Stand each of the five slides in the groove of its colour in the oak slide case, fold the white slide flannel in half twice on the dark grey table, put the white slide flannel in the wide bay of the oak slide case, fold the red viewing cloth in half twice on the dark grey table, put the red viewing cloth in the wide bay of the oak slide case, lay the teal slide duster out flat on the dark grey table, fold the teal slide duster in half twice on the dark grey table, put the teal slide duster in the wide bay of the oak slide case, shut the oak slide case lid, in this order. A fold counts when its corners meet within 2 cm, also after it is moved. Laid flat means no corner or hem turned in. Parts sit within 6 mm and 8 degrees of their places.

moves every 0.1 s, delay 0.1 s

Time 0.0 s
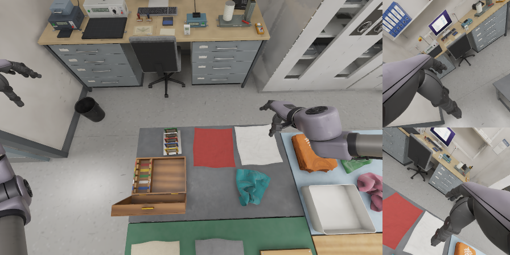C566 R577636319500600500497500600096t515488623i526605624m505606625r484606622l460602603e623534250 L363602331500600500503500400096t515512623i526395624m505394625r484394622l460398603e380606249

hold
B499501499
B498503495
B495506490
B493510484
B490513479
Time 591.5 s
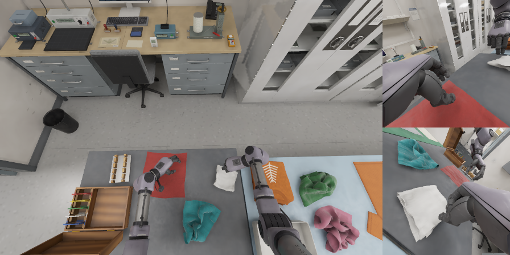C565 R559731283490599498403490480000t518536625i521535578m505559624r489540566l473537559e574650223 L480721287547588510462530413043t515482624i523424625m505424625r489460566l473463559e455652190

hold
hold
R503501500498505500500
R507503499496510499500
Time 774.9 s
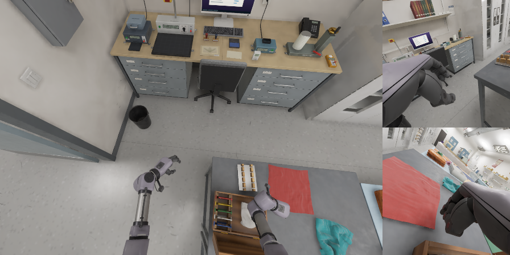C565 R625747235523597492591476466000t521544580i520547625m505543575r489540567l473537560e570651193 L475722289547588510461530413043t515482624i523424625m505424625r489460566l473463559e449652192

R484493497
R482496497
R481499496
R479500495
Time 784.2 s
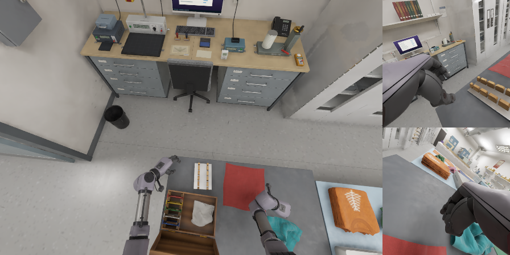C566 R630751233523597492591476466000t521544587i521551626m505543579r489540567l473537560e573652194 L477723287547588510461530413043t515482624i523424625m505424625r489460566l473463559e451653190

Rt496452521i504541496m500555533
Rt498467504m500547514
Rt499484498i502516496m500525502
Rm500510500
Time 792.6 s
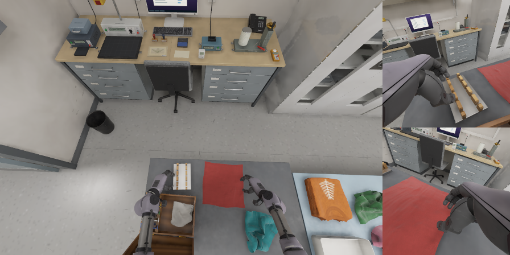C565 R582749264463593500501501600043t515518625i523576625m505576626r489540566l473537560e586645187 L473731271546588510497513401043t515482624i523424625m505424625r489460566l473463559e457647176

R480500503500499500500 B499482494
R480500503500498500500 B500482494
R481500503 B500482494
R480500503 B500483494
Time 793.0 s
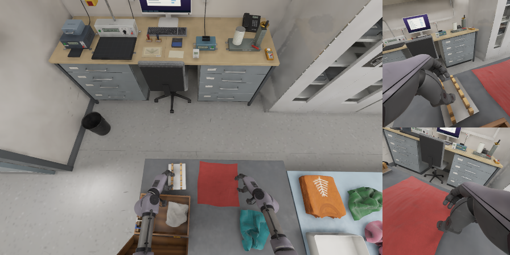C566 R572748265463593498497501600043t515518625i523576625m505576626r489540566l473537560e580646186 L471731269546588511499513401043t515482624i523424625m505424625r489460566l473463559e457646174

R480500503501499500500 B499483494
R480500503 B499483494
R481500502500499500500 B499482494
R481500502 B500483495
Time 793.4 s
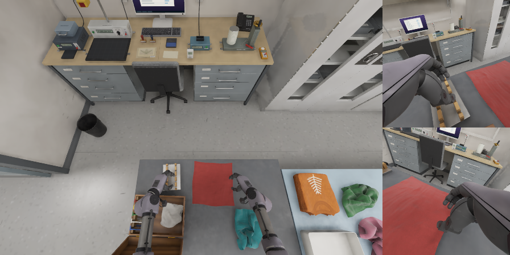C566 R564749262463593499497500600043t515518625i523576625m505576626r489540566l473537560e572649181 L471732266546588510498513401043t515482624i523424625m505424625r489460566l473463559e456647171

R481500503500498500500 B500483495
R480500503 B500483494
R482500502500499500500 B499484494
R481500501500499500500 B499484495
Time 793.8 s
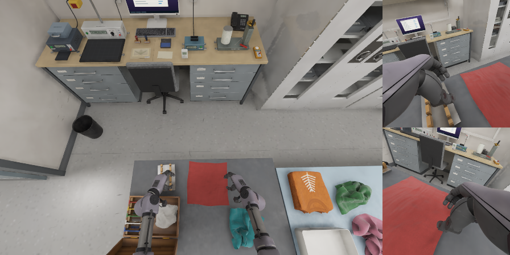C566 R562751266463593498494500600043t515518625i523576625m505576626r489540566l473537560e574652184 L478734267546588511499513401043t515482624i523424625m505424625r489460566l473463559e464649172

R482500501 B500484495
R483500502500499500500 B500485495
R483500502 B500486495
R484500501500499500500 B499486495
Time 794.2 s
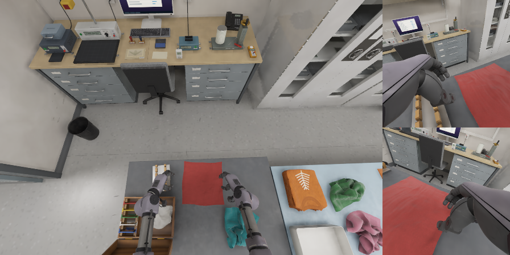C566 R544748268463593498494500600043t515518625i523576625m505576626r489540566l473537560e555649185 L468730270546588510497513401043t515482624i523424625m505424625r489460566l473463559e452646175

R484500501500499500500 B499486495
R486500501500498500500 B500486495
R485500501 B500487496
R486500502 B500488496
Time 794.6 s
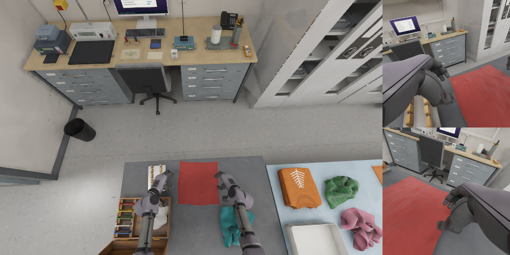C566 R543749266463593496490500600043t515518625i523576625m505576626r489540566l473537560e558651184 L474732266546588511499513401043t515482624i523424625m505424625r489460566l473463559e460647171

R487500501 B499489496
R487500501500499500500 B499489496
R489500501 B500490497
R490500501 B500491497
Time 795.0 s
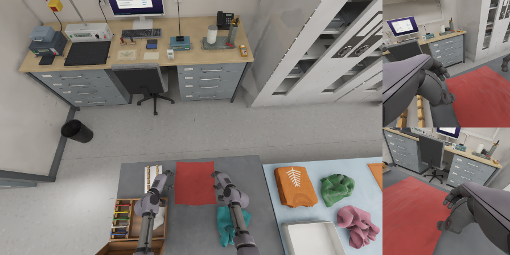C565 R537749271463593496490500599043t515518625i523576625m505576626r489540566l473537560e553651189 L473732270546588511499513401043t515482624i523424625m505424625r489460566l473463559e459647175

R490500501 B500491497
R491500500500499500500 B500492497
R492500500 B500493498
R492500501 B500494498
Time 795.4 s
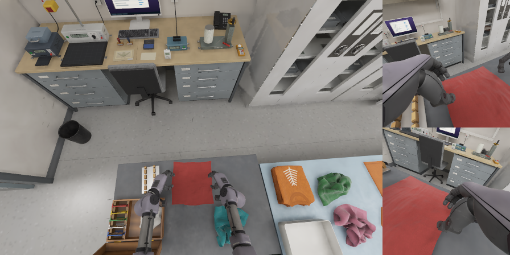C564 R529744272463593495487500599043t515518625i523576625m505576626r489540566l473537560e547646191 L469727271546588511500513401043t515482624i523424625m505424625r489460566l473463559e456642176

R494500500 B500494498
R495500500 B500495498
R496500500 B500496499
R496500500 B500497499
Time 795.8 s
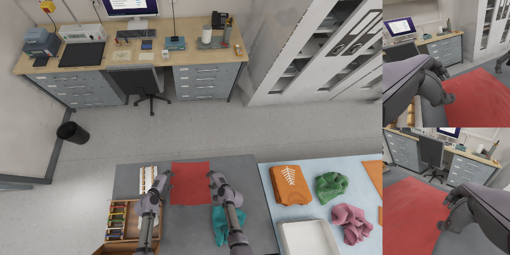C566 R530750269463593496488500599043t515518625i523576625m505576626r489540566l473537560e549651188 L473732268546588511500513401043t515482624i523424625m505424625r489460566l473463559e460648173

R498500500500499500500
R498500500
hold
hold
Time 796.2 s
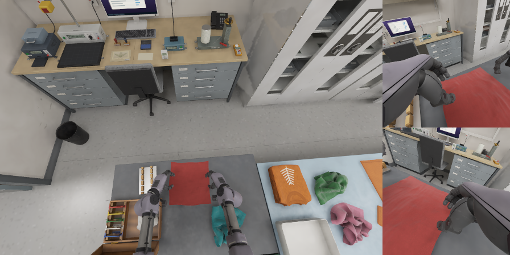C566 R524752265463593496490500599043t515518625i523576625m505576626r489540566l473537560e541653183 L469734266546588510497513401043t515482624i523424625m505424625r489460566l473463559e452650171

hold
R499502500 L500506500500500501500
R499505500500500499500 L500512500499500502500
R499507500501500499500 L500516500498501503500
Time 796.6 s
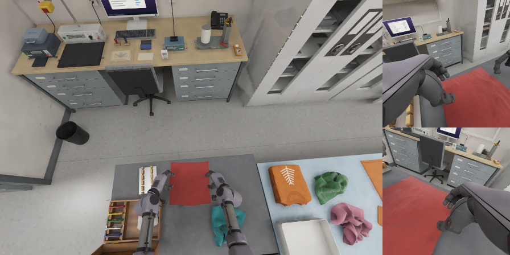C566 R524752265463593496490500599043t515518625i523576625m505576626r489540566l473537560e541653184 L468735266546588510497513401043t515482624i523424625m505424625r489460566l473463559e452650171

R498507501501500499500 L500518500498501503500
R498508501501500499500 L499520500499501503500
R498508501501501498500 L499521501498501504500
R498509500 L500522500498501504500
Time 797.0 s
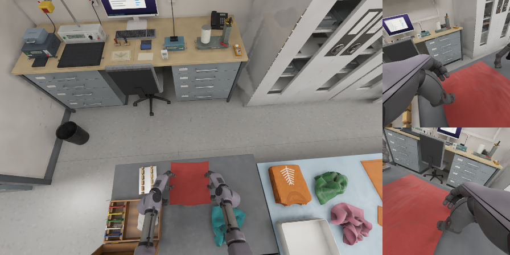C566 R523755265464593497490499599043t515518625i523576625m505576626r489540566l473537560e541653186 L468743265542590507495510401043t515482624i523424625m505424625r489460566l473463559e452651176

R498509500501500499500 L501522500498501504500
R498509500501500499500 L499522500498501504500
R498508500501500498500 L499521500498500503500
R498508500 L499521500498500503500
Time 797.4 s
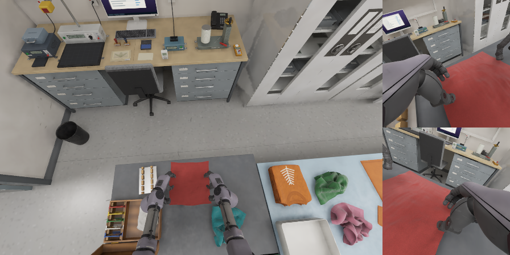C566 R523759265467594499490498600043t515518625i523576625m505576626r489540566l473537560e540654189 L468752266537593504493507401043t515482624i523424625m505424625r489460566l473463559e452653182

R498508500501500499500 L500519500499501504500
R499506501 L500516500499501503500
R499506500500500499500 L500514500498501502500
R499505500 L499510500499500502500
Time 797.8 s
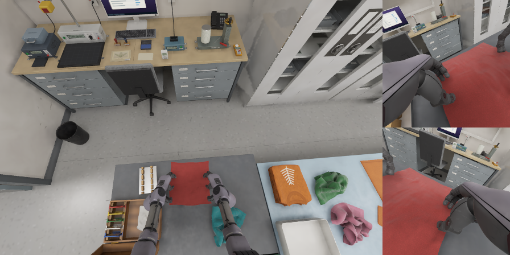C566 R522762266468595500490497599043t515518625i523576625m505576626r489540566l473537560e540654192 L468761265533594502492505400043t515482624i523424625m505424625r489460566l473463559e451654189

R499504501 L500506500
R500503500 L501504499
R500503500 L500503501
R500504500 L500503501
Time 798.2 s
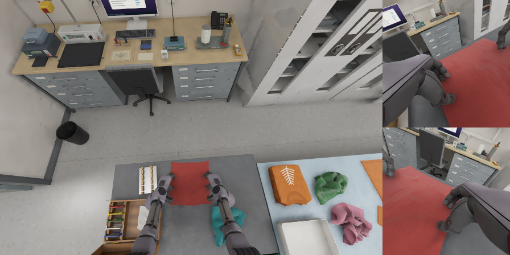C566 R521764266469595500490497599043t515518625i523576625m505576626r489540566l473537560e540655194 L468764265531595501492504400043t515482624i523424625m505424625r489460566l473463559e451655192

R500504500 L500503500
L500502500
hold
Rm500502500 Lm500499501
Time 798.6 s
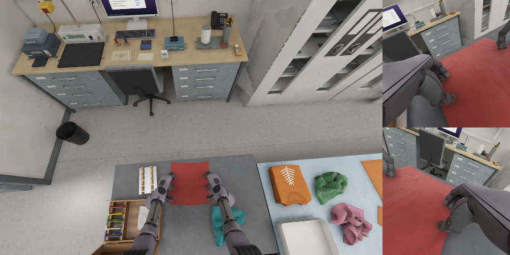C566 R521765266469595500490496599042t515518625i523576625m505575625r489540566l473537560e541655195 L468765266531595501492504400043t515482624i523424625m505425625r489460566l473463559e451655194

hold
hold
R501501498501500500500m500502501 L500502498501500500500
L500502498502500500500m500498501
R501502499501501500500t499499500
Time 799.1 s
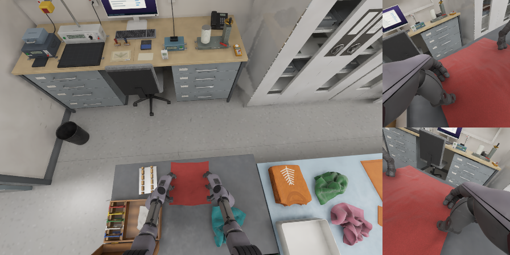C566 R521765266469595501490495599042t516519624i523576625m505576625r489540566l473537560e541655195 L468765266531595503492505400043t515482624i523424625m505425625r489460566l473463559e451655194

L500502499
R500502499500500500500m500502501 Lm500498501
Rt498499500
Rt498501500i500499500m500500501 Lt499499500i500501500m500501500
Rt499505500i500496500m500496500 Lt499496500i500504500m500505500
hold
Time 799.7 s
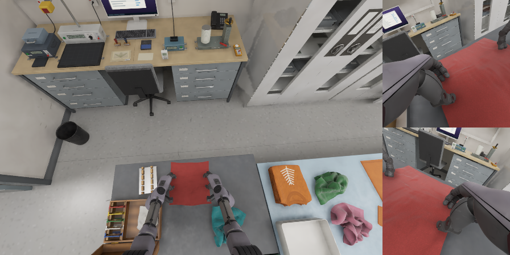C566 R522765266469595502491495599043t516518624i523576625m505575625r489540566l473537560e541655195 L467765266531595503492506401042t516482624i523424625m505425625r489460566l473463559e450655193

Ri500496500m500495500 Li500504500m500505500
Rt499505500i500496500m500496500 Lt499495500i500504500m500505500
Rt499505500i500496501m500496501 Lm500505500
Ri500496500m500496500 Lt499495500i500503500m500505500
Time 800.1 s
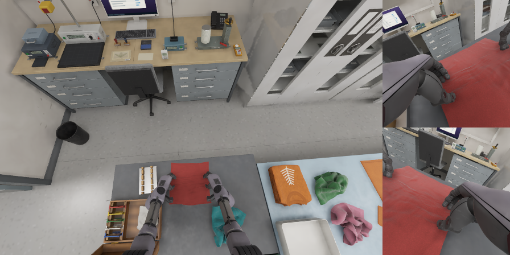C566 R522765266469595502491495599035t516521625i523570625m505572625r489540566l473537560e541655194 L467765266531595503492506401035t516480624i523430625m505430625r489460566l473463559e450655193

Rt499505500i500495500m500496500 Lt499495500i500504500m500505500
Rt499505500i499494500m500495500 Lt499495500m500505500
Rt499506499 Lt499495500i500504500m500505500
Rt499506500i499494500m500496501 Lt500495499i500503500m500504500
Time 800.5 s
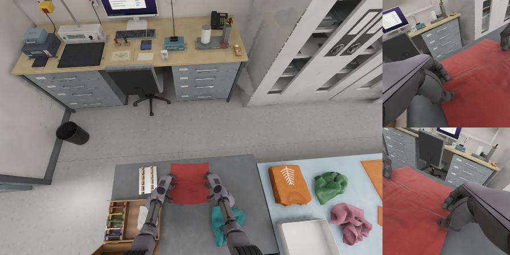C566 R522765266469595502491495599026t516525625i522564626m505567625r489540566l473537560e541655194 L468765266531595503492506401026t515475625i522434625m505435625r489460566l473463559e450655193

Rt499505500i499494500m500496501 Lt500495499i500504500m500504500
Rt500504500i499494500m500496501 Lt500495500i500504500m500504500
Rt500505500i499494500m500495500 Li500504500m500504500
Rt500505500i499493500m500495500 Lt500497500i500504500m500504500
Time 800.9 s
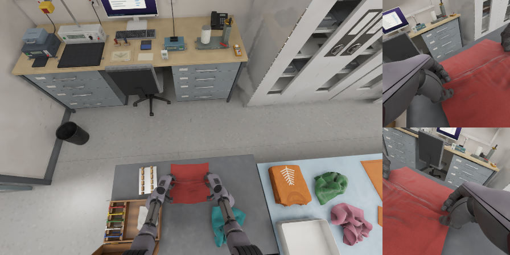C566 R522765267469595503491494599014t515532625i521557626m505564625r489540566l473537560e541655194 L468765266531595504492507401015t515469624i522439625m505439625r489460566l473463559e450655194

Rt500505500i499493499m500495500 Lt500496500i500504500m500504500
Rt500506500i499493498m500495500 Lt500496500i500504500
Rt500506499m500495500 Lt500496500i500504500m500504500
Rt500506499m500495500 Lt500496500i500504500m500504501
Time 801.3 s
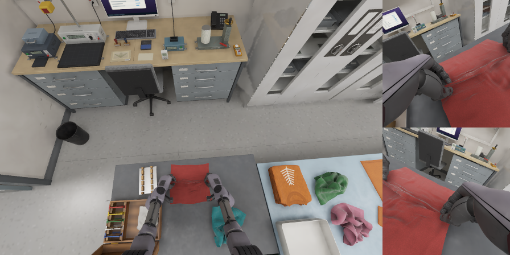C566 R522765267469595503491494599002t515537625i521549625m505558625r489540566l473537560e541655194 L468765266531595504492507401007t515465624i521444625m505443624r489460566l473463559e450655194

Rt500507499m500496500 Lt500496500i500504500
Rt500506500m500496501 Lt500496500i500505500m500504501
Rt500507499m500496500 Lt500496500i500505500m500504500
Rt501507499m500495500 Lt500495500i500505499m500505500
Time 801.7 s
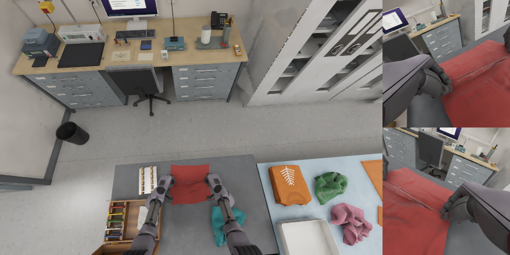C566 R522765267469595503491494599000t514540625i521550625m505554625r489540566l473537560e541655194 L468765267531595504492507401000t515461625i521448626m505447625r489460566l473463559e450655194

Ri500499500m500495500 Lt500494500m500505500
Rm500495500 Lt500492499m500505500
Rm500495500 Li500501500m500501500
Rt501510497i499494498m500497498l500500499 Lt501485495i499506498m500507497r500500499l500500499
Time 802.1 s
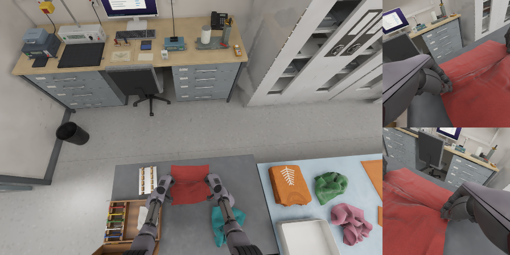C566 R522765267469595503491494599000t515542626i521552626m505551626r489540566l473537560e541655194 L467765267531595504492507401000t515461626i521451625m505449626r489460566l473463559e450655193

Rt502520493i499489496m500494496r500500498l500500498 Lt502476490i499512495m500512494r500500497l500500498
Rt503528488i499484494m500490494r500500497l500500497 Lt504470486i499515493m500515492l500500497
Rt504529487i499483493m500489494r500500497 Li499514494r500500497
Rr500500497l500500498 Lr500500497l500500498
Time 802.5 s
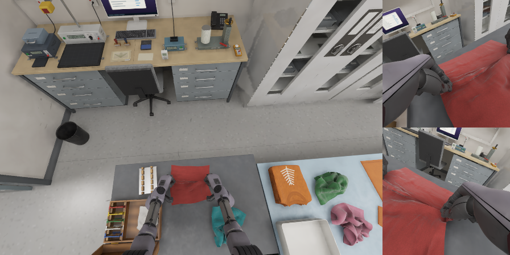C566 R521765267469595503491494599000t514545625i521552626m505549624r489540563l473537557e541655194 L468765267531595504492507401000t514459625i520453625m505448626r489460563l473463557e450655193

Rr500500497l500500498 Ll500500498
Rr500500497l500500498 Lr500500497l500500498
Rr500501497l500500498 Ll500499498
Rr500501497l500501498 Lr500499497l500499498
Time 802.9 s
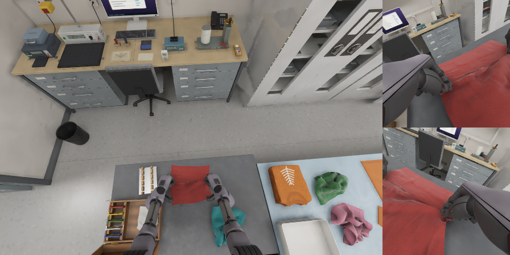C566 R521765267469595502491494599000t514546625i521552626m505548624r489540560l473537555e541655195 L468765267531595504492507401000t514459625i520453625m505448626r489460559l473463554e450655193

Rl500501498 Ll500499498
Rr500501498l500501498
Rl500501498 Lr500499499l500499499
Rr500501499
Rr500501499l500501499 Lr500498499l500499499
Rl500501499 Ll500499499
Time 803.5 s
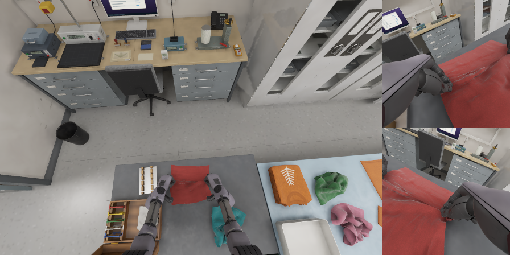C566 R521765267469595502491494599000t514546625i521552626m505548624r488543556l472540551e541655195 L468765267531595504492507401000t514459625i520453625m505448626r488457556l472460551e450655193

Lt501486494
Lt497504499
Lt497505499
Lt497508499
Lt496510499
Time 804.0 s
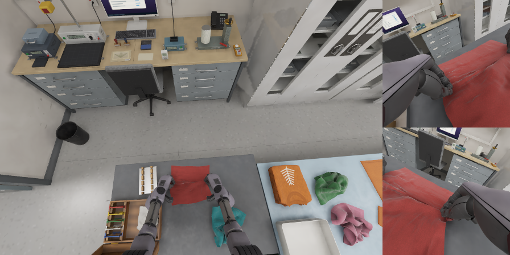C566 R522765266469595502491494599000t514546625i521552626m505548624r488543555l472540551e541655195 L468765266531595504492507401000t513468625i520459622m505455623r488457556l472460551e450655193

Lt496512499
Lt495516500
Lt495520500
Lt495520499
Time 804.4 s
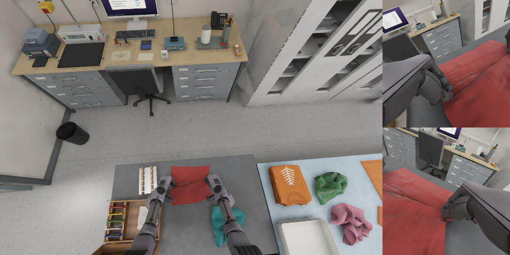C566 R522765266469595502491494599000t514546625i521552626m505548624r488543555l472540551e541655195 L468765267531595503492506401000t511476624i519465619m505462618r488457556l472460551e450655194

hold
hold
Lt496513499
Lt495513500
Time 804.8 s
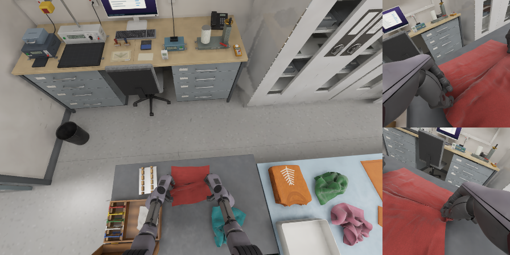C566 R522765266469595502491494599000t514546625i521552626m505548624r488543555l472540551e541655195 L468765267531595503492506400006t510486623i519466619m505463618r488457556l472460551e450655194

Lt496509501
Lt497502501
Lt497502500
L500503494504501500500
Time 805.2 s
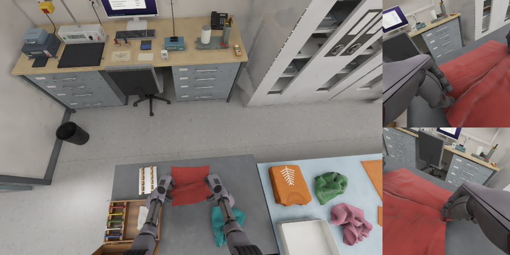C566 R521765266469595502491495599000t514546625i521552626m505548624r488543555l472540551e541655195 L467765267531595503492505400007t510487624i519466619m505463618r488457556l472460551e451655194

L501503495506501501500
L500503495505500501500
hold
Lt496503500
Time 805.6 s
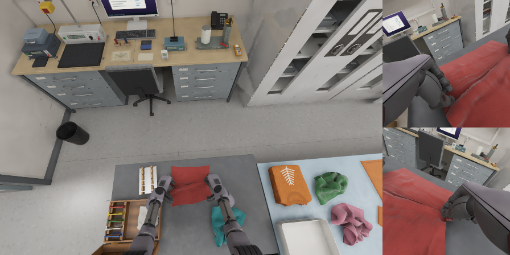C566 R521765266469595502491495599000t514546625i521552626m505548624r488543555l472540551e541655195 L467765267530595507492510401008t512487624i519466619m505463618r488457556l472460551e450655193

L502503495502501500500
hold
L502503495
Lt502483501i501489504m500485505r500502508l501502506
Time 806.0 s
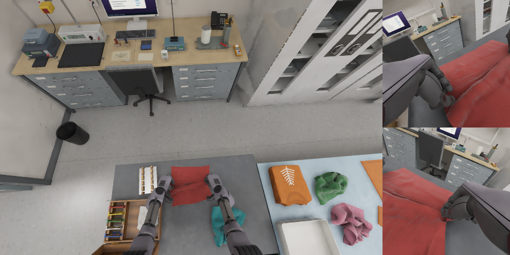C566 R521765266469595502491495599000t514546625i521552626m505548624r488543555l472540551e541655195 L467765267530595507492510401008t512487624i519466619m505463618r488457556l472460551e450655193

L502499495t504478501i502472507m500474507
L503494495t504480500i503470506m500472506
L504488498t502489499i502473502m500479502r500501504l500501504
L500485498t500508500i502481500m500486501
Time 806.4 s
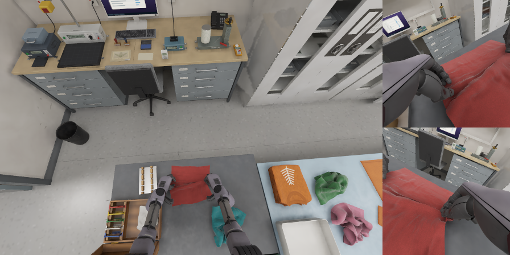C566 R522765266469595502491495599000t514546625i521552626m505548623r488543555l472540551e541655195 L468763266530595507491510401016t516469624i522439626m505435625r489459564l473462557e450655191

L500490495t499513500m500492500
L501495496500499500500t499512500m500496500
L500498496
L500499497
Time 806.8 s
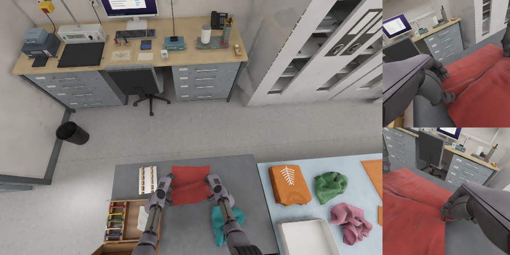C566 R522765266469595502491495599000t514546625i521552626m505548623r488543555l472540551e541655195 L468759264530595508492511401041t515481624i523424626m505425625r489460566l473463559e452654186

L500500496499499500500
L500500496
L500500495
L500500496500499500500
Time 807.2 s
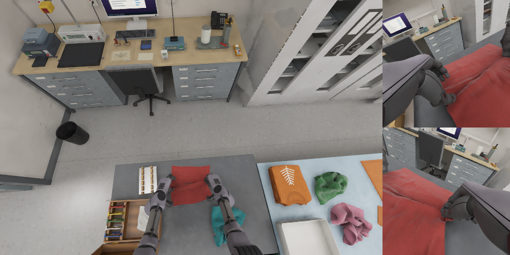C566 R522765266469595502491495599000t514546625i521552626m505548623r488543555l472540551e541655195 L467759263530595507493510401043t515482624i523424626m505424625r489460566l473463559e452653184

L500500496
L500499496499499500500
L499499496
L500500496
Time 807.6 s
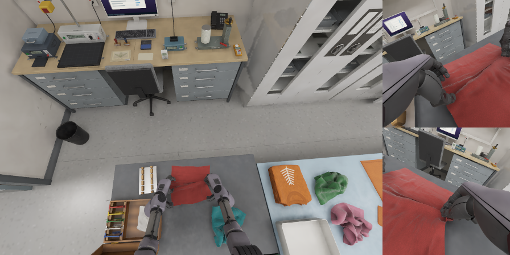C566 R522765266469595502491495599000t514546625i521552626m505548623r488543555l472540551e541655195 L467759261530595507495509401043t515482624i523424626m505424625r489460566l473463559e453653183

L500500497
hold
hold
hold
L500505500
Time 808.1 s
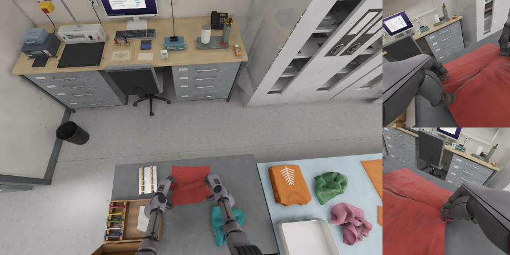C566 R522765266469595502491495599000t514546625i521552626m505548623r488543555l472540551e541655195 L467759260530595507495509401043t515482624i523424626m505424625r489460566l473463559e453653182

L500509500
L500511500
L500510500
L500507500
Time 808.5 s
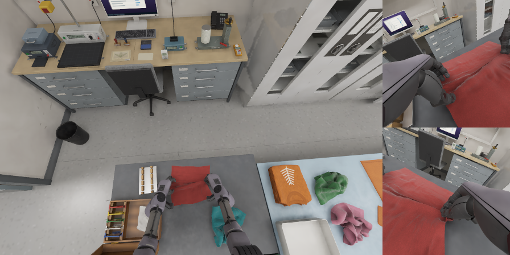C566 R522765266469595502491495599000t514546625i521552626m505548623r488543555l472540551e541655195 L467761260530595507495509401043t515482624i523424626m505424625r489460566l473463559e452654184

L500505499
L500504499
L500503500
L500503500
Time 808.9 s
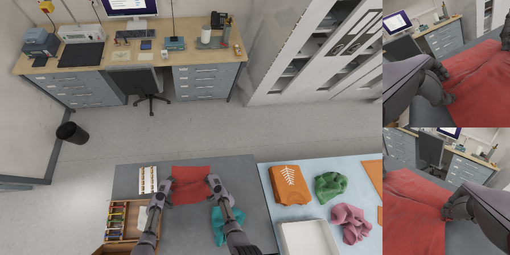C566 R522765266469595502491495599000t514546625i521552626m505548623r488543555l472540551e541655195 L467764260530595507495509401043t515482624i523424626m505424625r489460566l473463559e450654187

L500503499
hold
hold
L501503499500500500500t498500500
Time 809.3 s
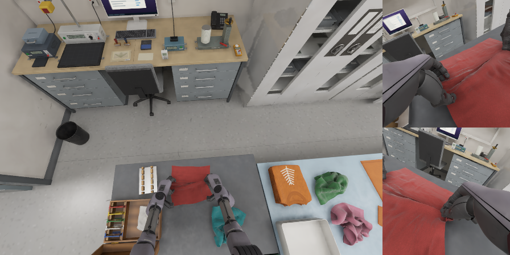C566 R522765266469595502491495599000t514546625i521552626m505548623r488543555l472540551e541655195 L467765260530595507495509401043t517482624i523424626m505424625r489460566l473463559e450654188

hold
Lt497500501
Lt496499501
L502501498
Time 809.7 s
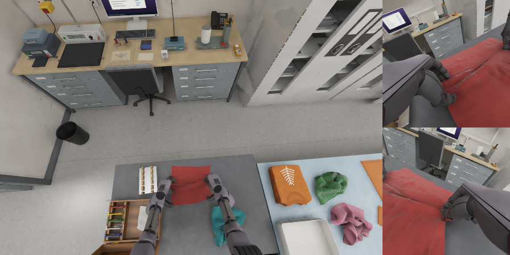C566 R522765266469595502491495599000t514546625i521552626m505548623r488543555l472540551e541655195 L467765260530595505495507400043t517483624i523424626m505424625r489460566l473463559e450654188

L502499498t495499501
L501497499
L501497502t496500500
L501498504500500500500t497501500
